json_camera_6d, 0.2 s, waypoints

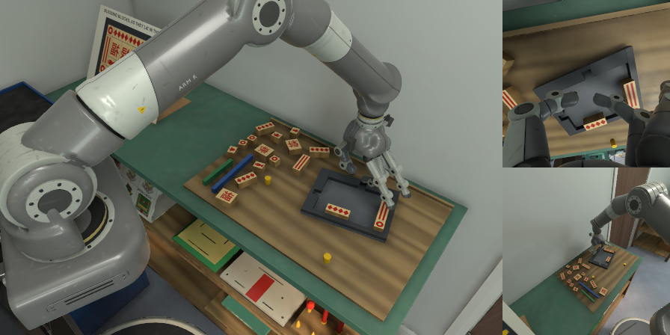R 287 25 1044, 4 76 65, 61 50 -61, 22, tips 0 -24 158, 30 124 157, 0 21 160, -30 124 157. Camera 805, 0 -73 -68
{"arm": {"position": [0.287, 0.025, 1.044], "rotation": [0.790, -0.421, 0.446, 0.612, 0.500, -0.613], "gripper": 0.022, "thumb": [0.000, -0.024, 0.158], "index": [0.030, 0.124, 0.157], "middle": [0.000, 0.021, 0.160], "ring": [-0.030, 0.124, 0.157]}}

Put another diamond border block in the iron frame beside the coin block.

{"arm": {"position": [0.257, -0.013, 1.085], "rotation": [0.924, -0.263, 0.277, 0.381, 0.593, -0.710], "gripper": 0.022, "thumb": [0.000, -0.025, 0.158], "index": [0.030, 0.125, 0.157], "middle": [0.000, 0.021, 0.160], "ring": [-0.030, 0.124, 0.157]}}
